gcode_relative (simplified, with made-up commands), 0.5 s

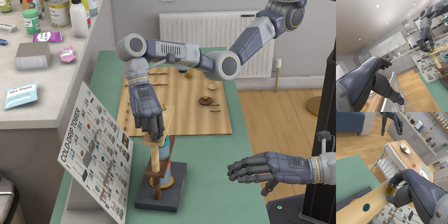R 633 -381 274, -1 -2 -100, 63 77 -2, 21, tips 14 28 124, 24 65 125, 6 65 125, -10 40 63, -21 39 57. L 712 -67 289, 26 -68 -69, -43 56 -71, 96, tips 15 12 123, 21 -106 124, 4 -106 125, -13 -107 122, -28 -104 102. Base. Camera 1501 203 1013, -72 -44 -54, -50 86 -3

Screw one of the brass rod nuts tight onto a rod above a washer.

T1 G91 G1 X-0.2 Y0.6 Z0.2 A0.0 B0.5 C-52.6 S6.5
T1 M100 (thumb) 0.2 -4.1 1.9
T1 M100 (index) 0.8 1.2 0.2
T1 M100 (middle) 0.7 0.6 0.3
T1 M100 (ring) 0.1 0.4 -4.8
T1 M100 (little) 0.5 1.1 -2.7
